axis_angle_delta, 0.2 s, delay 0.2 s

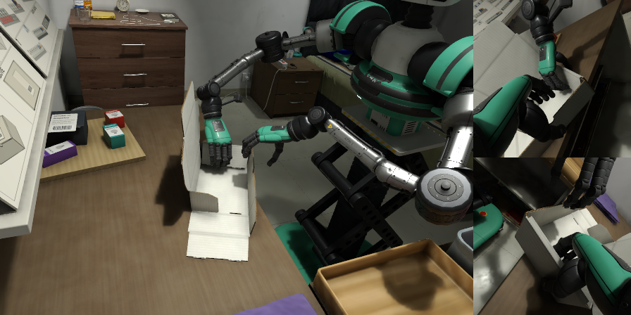R 501 -139 788, 0 -2 -100, -10 99 -2, 40, tips 15 19 124, 20 75 124, 4 73 125, -13 72 121, -28 73 109. L 421 -27 861, 21 -9 -97, -75 63 -22, 57, tips 15 -11 124, 21 -81 126, 4 -83 126, -12 -83 121, -28 -85 109. Base. Camera 823 692 1402, -34 -75 -56, -93 34 11

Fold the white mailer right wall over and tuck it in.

right position: 0.0 -0.1 -0.1; gripper: 0.6; thumb: 0.3 3.1 -0.8; index: 0.0 -1.3 -0.2; middle: 0.0 -0.7 -0.2; ring: 0.0 -0.3 0.0; little: 0.0 -0.2 0.0
left position: 0.0 0.0 -0.1; rotation: 0.64 0.65 0.41 0.3; gripper: 5.7; thumb: 0.0 0.0 0.0; index: 0.0 -0.2 0.0; middle: 0.1 0.0 0.0; ring: 0.0 0.0 0.0; little: 0.0 0.0 0.0
base: 0.0 0.0 0.0
